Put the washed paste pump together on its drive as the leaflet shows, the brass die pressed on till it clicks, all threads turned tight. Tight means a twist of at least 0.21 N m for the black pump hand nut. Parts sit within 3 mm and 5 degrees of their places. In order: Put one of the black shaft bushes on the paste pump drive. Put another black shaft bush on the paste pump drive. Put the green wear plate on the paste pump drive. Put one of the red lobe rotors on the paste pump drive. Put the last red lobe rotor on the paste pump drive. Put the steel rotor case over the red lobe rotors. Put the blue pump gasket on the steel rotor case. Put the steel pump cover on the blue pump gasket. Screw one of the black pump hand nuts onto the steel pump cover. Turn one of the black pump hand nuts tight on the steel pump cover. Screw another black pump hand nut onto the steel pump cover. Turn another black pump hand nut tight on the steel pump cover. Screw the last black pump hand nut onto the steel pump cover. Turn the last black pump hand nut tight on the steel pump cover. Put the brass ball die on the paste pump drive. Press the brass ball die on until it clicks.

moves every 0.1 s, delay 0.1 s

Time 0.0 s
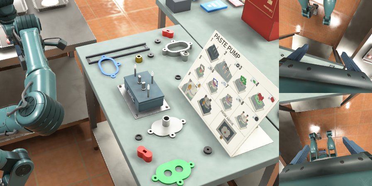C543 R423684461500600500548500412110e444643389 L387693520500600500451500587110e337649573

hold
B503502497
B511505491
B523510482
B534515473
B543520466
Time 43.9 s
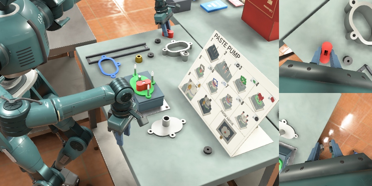C543 R488727443500600500455500411037e419669411 L539758649526595485450500413028e459679635

hold
hold
L499490497
L497479492500501500500
L492473476500504499500
L487473460500507500500
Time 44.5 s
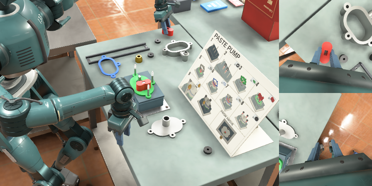C543 R488727443500600500455500411037e419669411 L538753647526595485449500414027e456677637

L484475449500509500500
L482478444500509500500
L481482442499509500500
L480485440499510501500
L480486439500510501500
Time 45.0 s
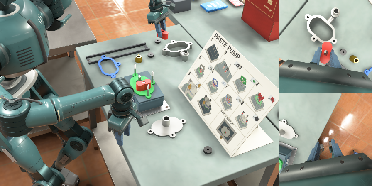C543 R488727443500600500455500411037e419669411 L528740614524595480434500425027e444677644

L480486439500510501500
L480486440499510501500
L480486440499510500500
L480486440500510500500
L480486440500510501500e522491487
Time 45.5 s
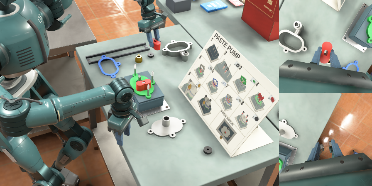C543 R488727443500600500455500411037e419669411 L518733584520595476423501437027e447676643

L481486440499510501500e525488483
L480486440499510500500e527486480
L480486440500510500500
L481487441500509500500
L482493445499509500500
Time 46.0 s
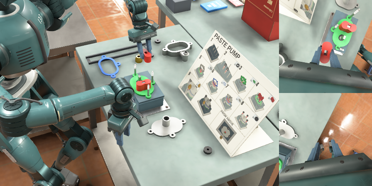C543 R488727443500600500455500411037e419669411 L507725548515595473412500453027e465668629

L484500451499508500500
L488510467500505500500
L494514482499503500500
L497511493
hold
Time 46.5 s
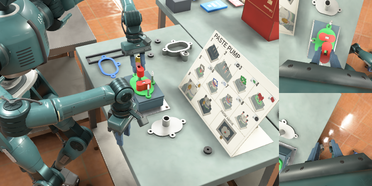C543 R488727443500600500455500411037e419669411 L502728532512595471408500461027e474667619

hold
hold
L502502501501500500500
L504504501501501500500
L502505500e501498498
L501505500
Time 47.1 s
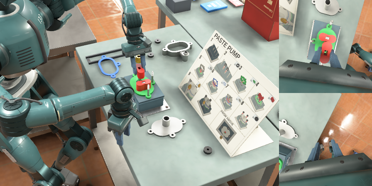C543 R488727443500600500455500411037e419669411 L502730533512595472407500462027e474667619

L500505500
L500506501
L500506500
L500506500
hold
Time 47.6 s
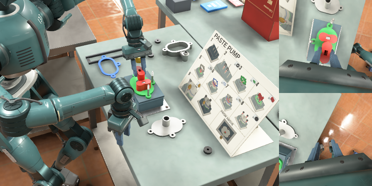C543 R488727443500600500455500411037e419669411 L502733532512595472407500462027e475668618

hold
hold
hold
L501507500
L501514500
L501515501
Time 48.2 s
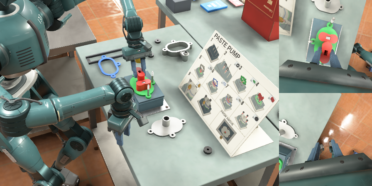C543 R488727443500600500455500411037e419669411 L502735532512595472407500462027e475668618

L501511500
L501506500
hold
hold
L501501501500500500510
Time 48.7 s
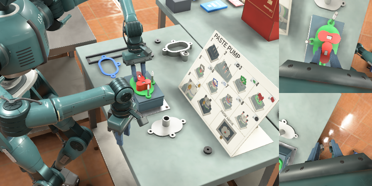C543 R488727443500600500455500411037e419669411 L502740533511595472407500462027e475670617

hold
hold
hold
L499494499
L499486500
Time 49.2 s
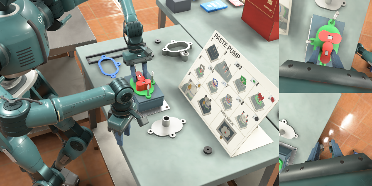C543 R488727443500600500455500411037e419669411 L503739533511595472407500462037e475670618

L500476501500499500500
L502467504501498500500
L508467515502492501511e492488509
L518474532503482502500e487491515
L526485546504475503522e485496517
